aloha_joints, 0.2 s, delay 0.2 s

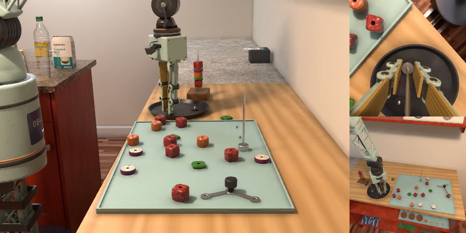R joints 4 36 126 0 18 140, 634 -46 918, 0 0 -100, -59 81 0, 27. Torso joints 159. Base. Camera 745 -1412 1308, -7 95 -30, 100 6 -3
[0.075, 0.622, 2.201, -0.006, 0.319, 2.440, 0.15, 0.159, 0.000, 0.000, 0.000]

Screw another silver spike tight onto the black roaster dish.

[0.075, 0.622, 2.200, -0.006, 0.320, 2.948, 0.21, 0.159, 0.000, 0.000, 0.000]
